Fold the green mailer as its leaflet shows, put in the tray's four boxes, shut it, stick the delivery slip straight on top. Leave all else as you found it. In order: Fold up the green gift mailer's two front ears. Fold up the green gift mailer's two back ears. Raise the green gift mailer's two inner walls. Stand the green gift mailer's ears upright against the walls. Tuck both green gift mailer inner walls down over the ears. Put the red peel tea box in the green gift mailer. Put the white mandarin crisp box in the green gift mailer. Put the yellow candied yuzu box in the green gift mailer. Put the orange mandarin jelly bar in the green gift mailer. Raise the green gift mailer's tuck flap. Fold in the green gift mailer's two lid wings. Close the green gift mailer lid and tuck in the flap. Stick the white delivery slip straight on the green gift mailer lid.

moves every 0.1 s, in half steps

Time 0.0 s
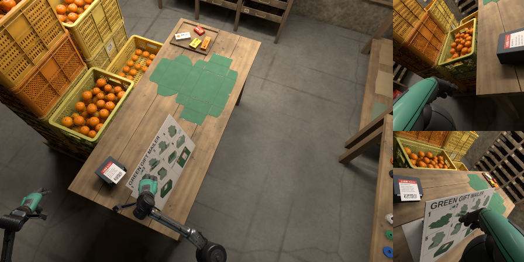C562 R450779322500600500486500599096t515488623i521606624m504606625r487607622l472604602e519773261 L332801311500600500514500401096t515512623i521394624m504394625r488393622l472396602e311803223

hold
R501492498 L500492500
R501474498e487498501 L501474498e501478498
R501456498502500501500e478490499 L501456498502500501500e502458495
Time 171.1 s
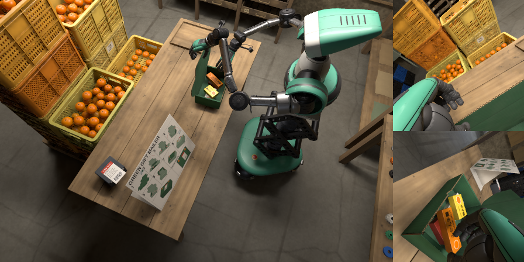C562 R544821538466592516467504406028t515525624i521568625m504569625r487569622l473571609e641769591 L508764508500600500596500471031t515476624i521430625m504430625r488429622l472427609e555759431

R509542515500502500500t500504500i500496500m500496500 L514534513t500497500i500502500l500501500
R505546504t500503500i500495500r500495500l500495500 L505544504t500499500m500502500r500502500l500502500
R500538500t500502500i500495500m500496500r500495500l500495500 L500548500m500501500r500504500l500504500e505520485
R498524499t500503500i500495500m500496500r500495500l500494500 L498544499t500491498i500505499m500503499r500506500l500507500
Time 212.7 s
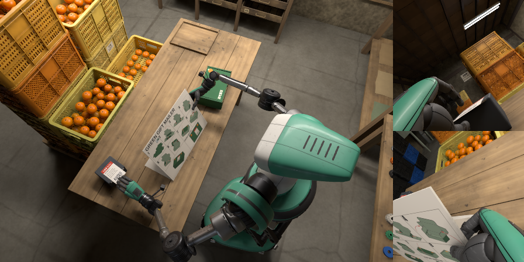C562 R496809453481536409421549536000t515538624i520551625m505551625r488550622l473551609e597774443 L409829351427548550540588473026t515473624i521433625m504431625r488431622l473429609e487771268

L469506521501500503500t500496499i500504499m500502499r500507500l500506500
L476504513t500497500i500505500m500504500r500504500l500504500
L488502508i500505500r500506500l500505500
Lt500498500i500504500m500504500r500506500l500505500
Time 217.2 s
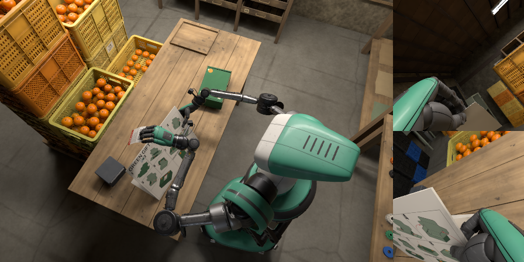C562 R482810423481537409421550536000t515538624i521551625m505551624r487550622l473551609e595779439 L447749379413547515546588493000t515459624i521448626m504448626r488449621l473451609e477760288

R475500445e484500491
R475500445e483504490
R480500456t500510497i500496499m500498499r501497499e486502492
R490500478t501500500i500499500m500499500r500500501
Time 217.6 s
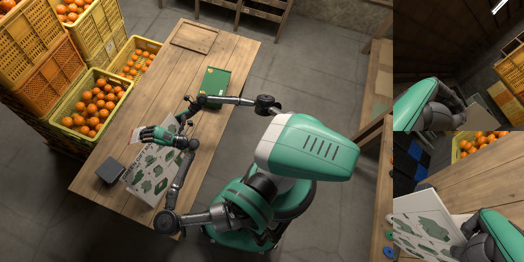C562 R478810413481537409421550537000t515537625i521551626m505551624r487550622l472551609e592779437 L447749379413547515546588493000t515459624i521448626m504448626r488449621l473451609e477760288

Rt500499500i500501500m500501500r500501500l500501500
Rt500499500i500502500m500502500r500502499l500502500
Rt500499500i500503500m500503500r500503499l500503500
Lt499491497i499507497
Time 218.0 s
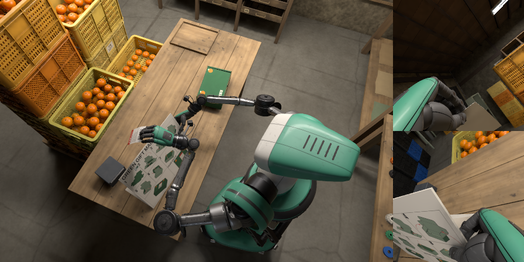C562 R477810413481537409422550537004t515535625i521554626m505554625r487552621l472553609e591779437 L447749379413547515546588493000t515459624i521448626m504448626r488449621l473451609e477760288

hold
Ri500503500m500502500r500503500l500503500
Rt500498499i500506499m500505500r500508500l500507500
Ri500505500r500507500
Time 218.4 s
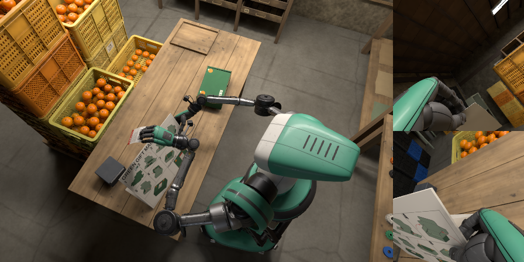C562 R477810413481537409422550537009t515534624i521558625m505557625r487558621l472558609e591779437 L447749379413547515546588493000t514459624i521448625m504448626r488449621l473451609e477760288

Rt500499500m500504501l500506500
hold
Rt500497500i500503500m499504500r500503500l500505500
hold
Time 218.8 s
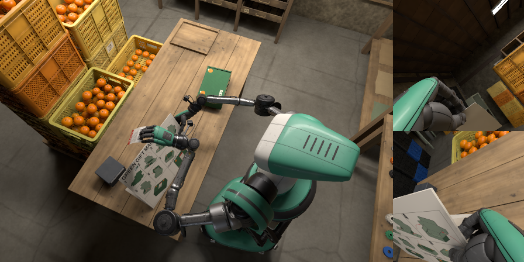C562 R477810413481537409422550537014t515532624i521561626m504561625r487562621l472564609e591779437 L447749379413547515546588493000t514459624i521448625m504448626r488449621l473451609e477760288

hold
hold
Rt500497500i500503500m500503500r500503500l500503500
Ri500503500
hold
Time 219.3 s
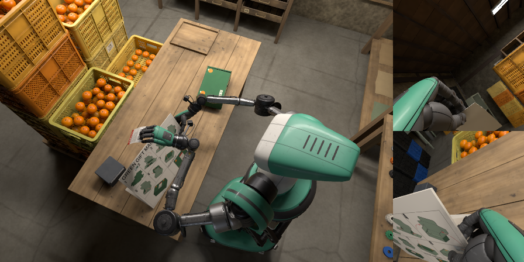C562 R477810413481537409422550537023t515528624i521565626m504566625r487566621l472568609e591779437 L447749379413547515546588493000t514459624i521448625m504448626r488449621l473451609e477760288

Rr500501500
R506500511t500498500i500502500m500502500r500502500l500502500
R516500533i500502500r500502500
R524500553t500497500i500503500m500503500r500503500l500503500
R528500559
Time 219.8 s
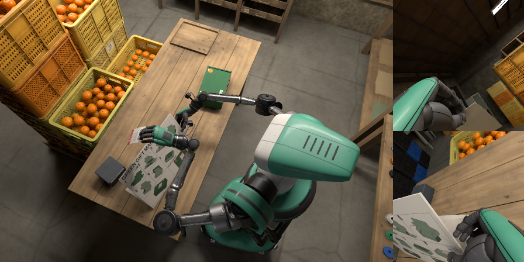C562 R480810419481537409422550537027t515526624i521568626m504568625r487568621l472570609e593779438 L447749379413547515546588493000t514459624i521448625m504448626r488449621l473451609e477760288

R528500559t500496500i500504500m500504500r500504500l500503500
R526500558
R520500544i500502500l500502500
R511498520
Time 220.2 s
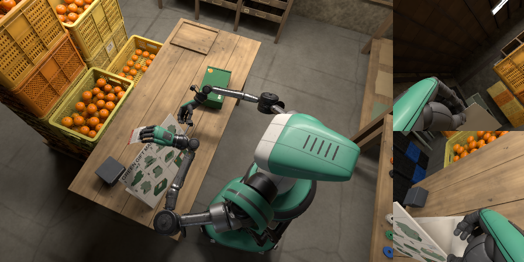C562 R486810430481537409421550537034t515523624i521571626m504571625r487572622l472573609e596778440 L447749379413547515546588493000t514459624i521448625m504448626r488449621l473451609e477760288

hold
R500498500
hold
R501498503505494504500 L513488515
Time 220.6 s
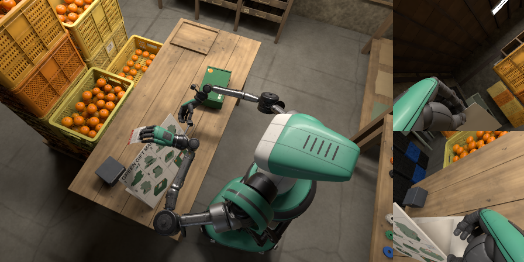C562 R486810431481537409421550536034t515522624i521571626m504572625r487572622l472574609e596778440 L447749379413547514546588493000t514459624i521448625m504448626r488449621l473451609e477760288

R505496509515484511500 L537470543
R509492513522476514500 L543466550
R512492517524474515500 L525480531
R511494514523474517500 L507494508
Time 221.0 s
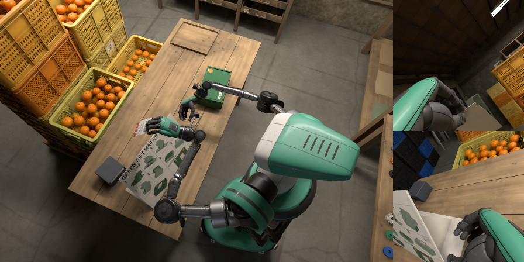C562 R488809434492549413411536529034t515522624i521571626m504572625r487572622l472574609e595777440 L453744387413547514547588493000t514459624i521448625m504448626r488449621l473451609e477760299

R510492511523472517500
R510492511525472518500l500501500
R511492514525474518500
R513494515523474517500
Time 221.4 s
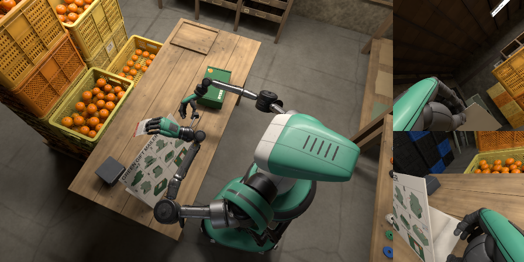C562 R491808437500563423403519515034t515522624i521571626m504572625r487572622l472574609e593775441 L453744386413547515546588493000t514459624i521448625m504448626r488449621l473451609e477760299

R513492515524474515500
R512492512524474515500i500501500e499484508
R512492512523472517500
R512492512523472517500
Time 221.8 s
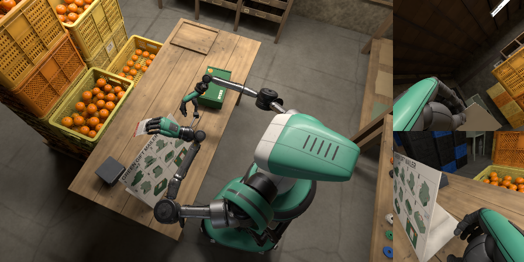C562 R494807440506576436400506498035t515522624i521572626m504572625r487572622l472574609e593772442 L453744387413547515546588493000t514459624i521448625m504448626r488449621l473451609e477760299

R513492510523474517500
R515494511523474517500t500499500m500501500r500501500
R515494511523472517500
R514492513523472517500
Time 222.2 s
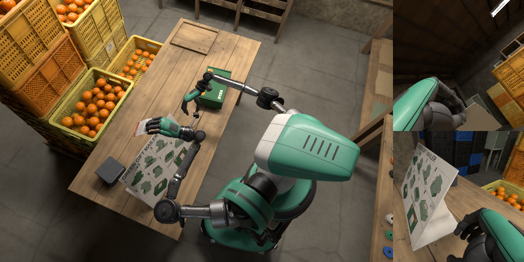C562 R497806443507587451402496478036t514522624i521572626m504572625r487573622l472574609e594771443 L453744387413547515546588493000t514459624i521448625m504448626r488449621l473451609e477760299

R514492513524474515500
R514492513526474516500
R515494511525474518500
R515494511523474517500
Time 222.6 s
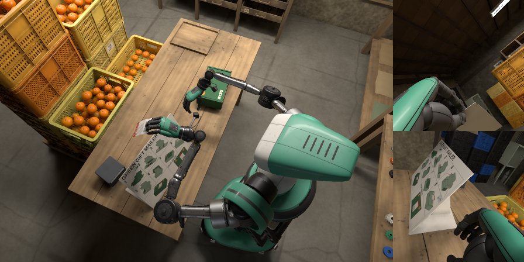C562 R500805447503595469409489459036t514521624i521572626m504573625r487573622l472574609e596770444 L453744387413547515546588493000t514459624i521448625m504448626r488449621l473451609e477760299

R515494511523474517500
R515494511523472517500
R515496511524472515500
R515494511524474515500
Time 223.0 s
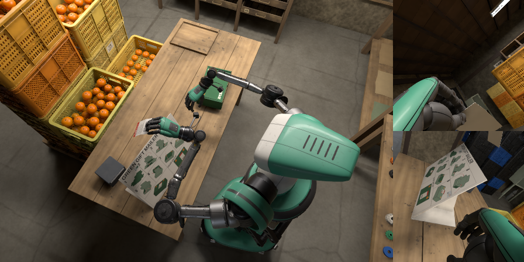C562 R502805450497599484419488442036t514521624i521572626m504573625r487573622l472574609e599770445 L453744387413547515546588493000t514459624i521448625m504448626r488449621l473451609e477760299

R515494511523474517500
R517496512523474517500e523494508
R517496512523472517500e523494508
R514496508518478513500
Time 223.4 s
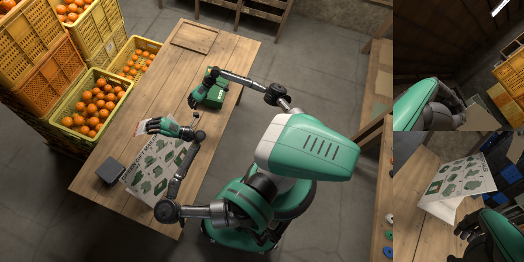C562 R505803453484599501435491424036t514521624i521572626m504573625r487573622l472574609e604769447 L453744387413547515546588493000t514459624i521448625m504448626r488449621l473451609e477760299

R507500503
R502498501502498501500
hold
hold
B500498500
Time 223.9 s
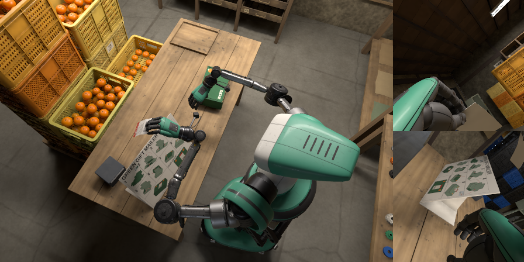C562 R506803453483598503437492423036t514521624i521572626m504573625r487573622l472574609e605769447 L453744387413547515546588493000t514459624i521448625m504448626r488449621l473451609e477760299

B502492499
B503484498
B505476497
B507467497
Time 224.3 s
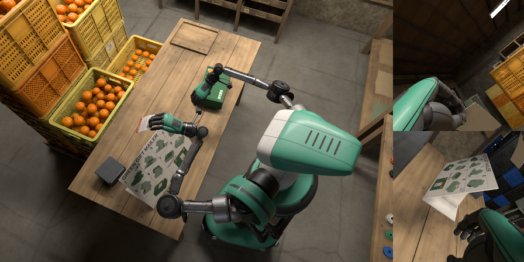C562 R510803460483599503437492423036t514521624i521572626m504573625r487573622l472574609e608769452 L457744394413547515547588493000t514459624i521448625m504448626r488449621l473451609e480760304

B509459496
B510453495
B511447494
B512442493
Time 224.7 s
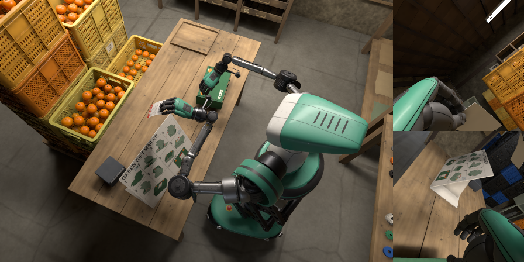C562 R522803480483599504435492424036t514521624i521572626m504573625r487573622l472574609e620769469 L469744414413547517546588492000t514459624i521448625m504448626r488449621l473451609e489760323

B513437493
B513433493
B514430493
B514429492
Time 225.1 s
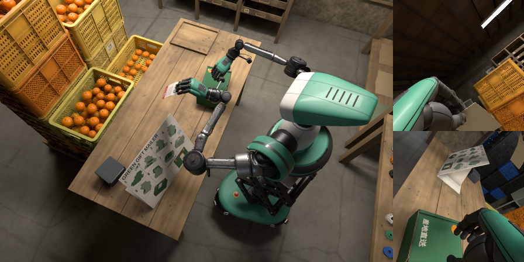C562 R541803507483599504434492425036t514521624i521572626m504573625r487573622l472574609e637769493 L485744442414547518546588491000t514459624i521448625m504448626r488449621l473451609e503760350

B515429492
B514430492
B514431493
B514434493
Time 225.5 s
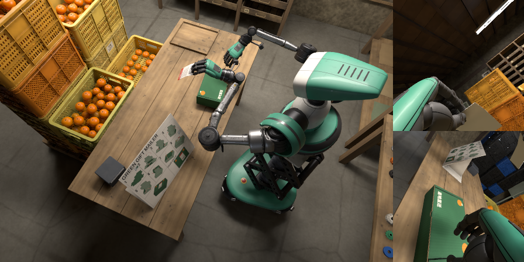C562 R560803534483599504432491427036t514521624i521572626m504573625r487573622l472574609e656769518 L503744471414547520546588490000t514459624i521448625m504448626r488449621l473451609e519760378

B513438493
B512442493
B511447494
R499498497 B510454495
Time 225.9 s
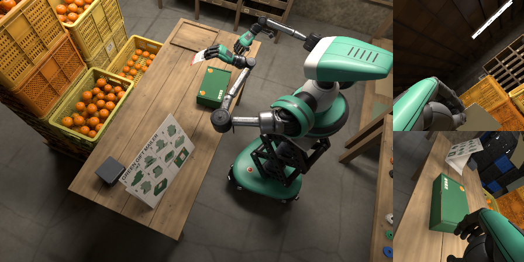C562 R576803556483598504431491428036t514521624i521572626m504573625r487573622l472574609e672769539 L518744494414547522546588489000t514459624i521448625m504448626r488449621l473451609e532760402

B508461496
L496500494500500500500 B506469497
L496500494 B504477497
B503485498
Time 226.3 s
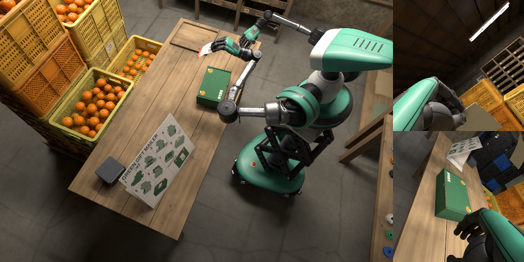C562 R584804567483598504430491429036t514521624i521572626m504573625r487573622l472574609e682769551 L526744506415547522545588488000t514459624i521448625m504448626r488449621l473451609e540760415

hold
hold
hold
hold
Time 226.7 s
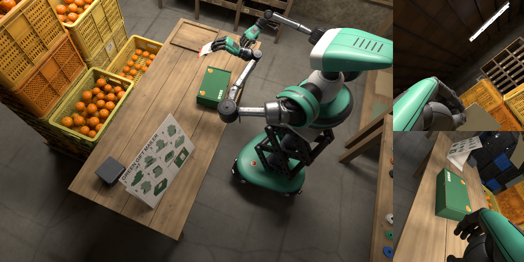C562 R584803567483599505430492429036t514521624i521572626m504573625r487573622l472574609e683769552 L525745506415547523546588488000t514459624i521448625m504448626r488449621l473451609e541760416

hold
hold
hold
hold
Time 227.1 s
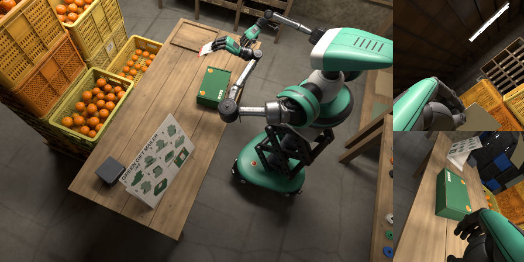C562 R585803568483599505430491429036t514521624i521572626m504573625r487573622l472574609e683769552 L526744506415547523545588488000t514459624i521448625m504448626r488449621l473451609e541760416

hold
R467502491 L495532496501512494500
R434506486500502500500 L492564494503526488500
R417508480 L488582492505530489500
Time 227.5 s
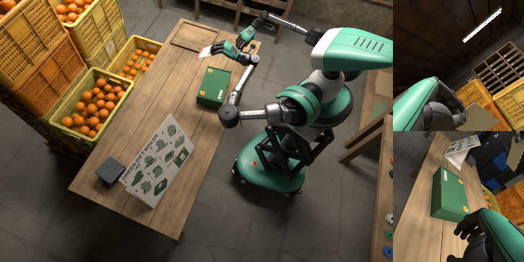C562 R576804566484599504430491429036t514521624i521572626m504573625r487573622l472574609e676769551 L525753506420551533548586484000t514459624i521448625m504448626r488449621l473451609e541762409

R417506480 L491584491508530493500
R421506482502502501500 L501584498508526501500e509510441
R428506485 L512582503507520508500
R454504490 L521580512507512514500
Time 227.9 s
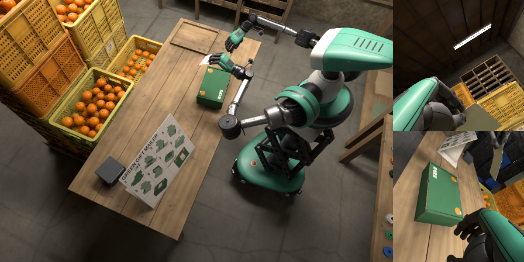C562 R560806562484599505429492430036t514521624i521572626m504573625r487573622l472574609e659766545 L526770506426547548543588481000t514459624i521448625m504448626r488449621l473451609e543766397

L526580516506502516500
L532576521502492514500
L535574525500482511500e518554567
L532574526496476505500e523552576
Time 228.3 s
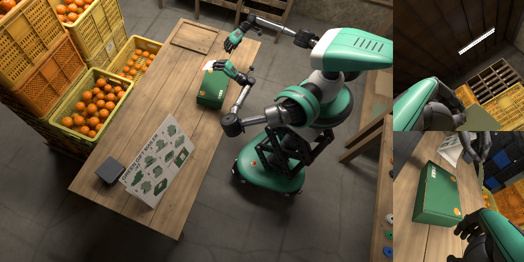C562 R559806562484599505429492430036t514521624i521572626m504573625r487573622l472574609e657766544 L532786511418539543536592485000t514459624i521448625m504448626r488449621l473451609e547776406

L531572525494474499500e530552575
L527572523491474491500e537548569
L522568519491476487500e538540561
L515542511494484489500e525524538
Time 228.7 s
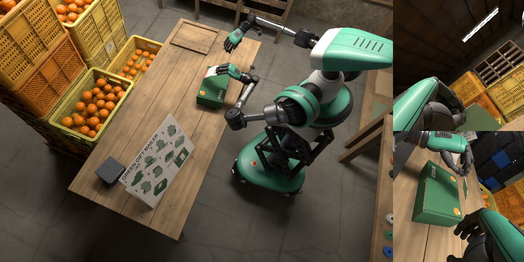C562 R559806562483598505429492430036t514521624i521572626m504573625r487573622l472574609e657766544 L537801515415546526544589487000t514459624i521448625m504448626r488449621l473451609e554786420

R500500500
L500502500
hold
L500502500
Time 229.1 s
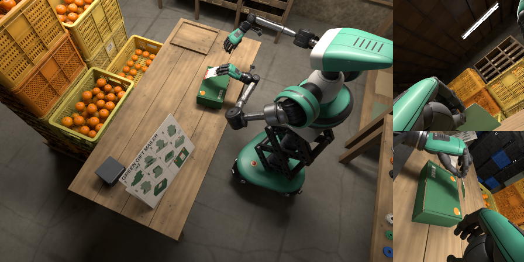C562 R559806562483598505429492430036t514521624i521572626m504573625r487573622l472574609e657766544 L537802515415547524545588487000t514459624i521448625m504448626r488449621l473451609e555787422

L503512497
L506526496
L506534496500498500500
L508536497
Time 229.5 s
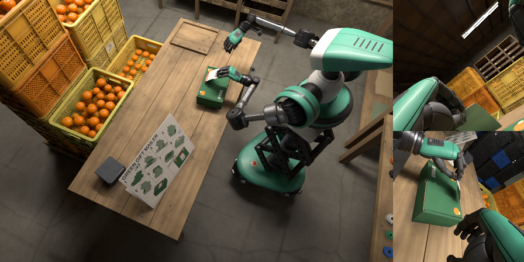C562 R559806562483598505429492430036t514521624i521572626m504573625r487573622l472574609e657766544 L538808514415547524545588488000t514459624i521448625m504448626r488449621l473451609e556789422

L511534496
L512532497
L515532496
L520532496e522524495
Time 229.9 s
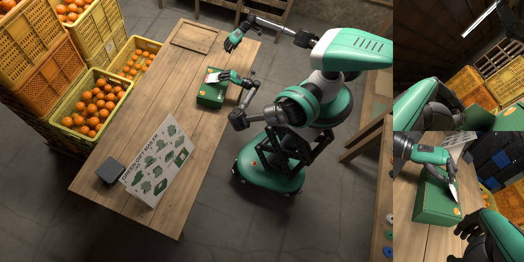C562 R559806562483598505429492430036t514521624i521572626m504573625r487573622l472574609e657766544 L540814513415547524545588488000t514459624i521448625m504448626r488449621l473451609e559793423

L520530496e523526493
L516532494e526526492
L513532495e526526492
L512532497
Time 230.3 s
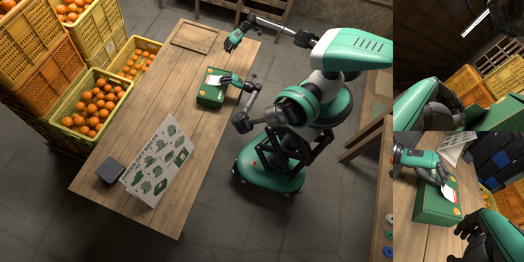C562 R559806562483598505429492430036t514521624i521572626m504573625r487573622l472574609e657766544 L544822512415547524545588488000t514459624i521448625m504448626r488449621l473451609e565798421

L508522497
hold
hold
hold
